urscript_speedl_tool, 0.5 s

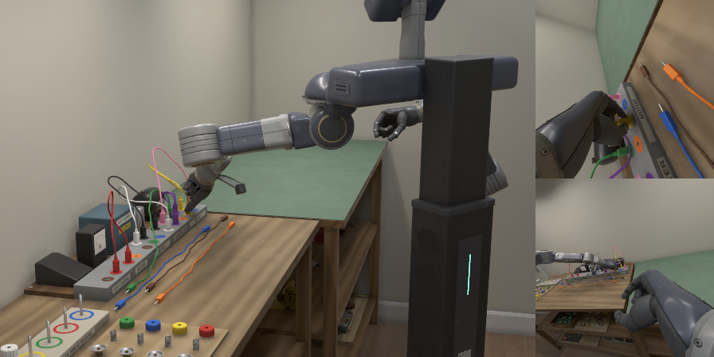R 339 440 2331, -42 56 -71, -90 -17 40, 14, tips 15 26 124, 15 67 126, 6 44 74, -10 41 66, -21 39 60. L -227 630 2214, -58 81 8, -16 -1 -99, 0, tips 11 -47 120, 15 -67 126, 7 -46 63, -10 -43 56, -22 -42 51. Base. Camera 681, 0 24 97, 100 0 0

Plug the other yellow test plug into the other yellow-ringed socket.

speedl(in_tool([0.000, 0.001, 0.000, 0.00, 0.00, 0.00]), a=5) # right
rq_move(218) # right
set_thumb([0.000, 0.000, 0.000]) # right
set_index([0.000, 0.000, 0.000]) # right
set_middle([0.000, 0.000, 0.000]) # right
set_ring([0.000, 0.000, 0.000]) # right
set_little([0.000, 0.000, 0.000]) # right
speedl(in_tool([-0.007, -0.016, -0.009, 0.02, -0.02, -0.01]), a=5) # left
rq_move(251) # left
set_thumb([-0.013, 0.106, 0.056]) # left
set_index([-0.021, -0.101, 0.060]) # left
set_middle([-0.002, 0.002, 0.014]) # left
set_ring([0.000, 0.005, 0.020]) # left
set_little([0.003, 0.004, 0.014]) # left
set_base([0.000, 0.000, 0.000])
